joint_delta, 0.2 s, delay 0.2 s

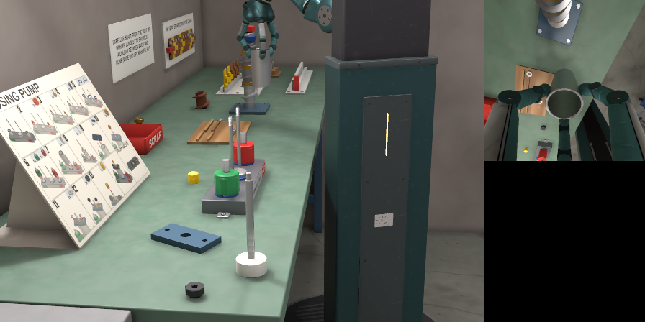R joints -25 3 119 20 -89 154, 376 181 209, -3 -2 -100, -54 -84 3, 52, tips 0 -34 153, 30 17 152, -29 17 152. Torso joints 837. Base. Camera -1559 570 477, 94 -16 -29, -17 -98 -3

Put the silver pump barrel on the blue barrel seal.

R358512466445562567485t500517494i481489492m519489492 B500500500
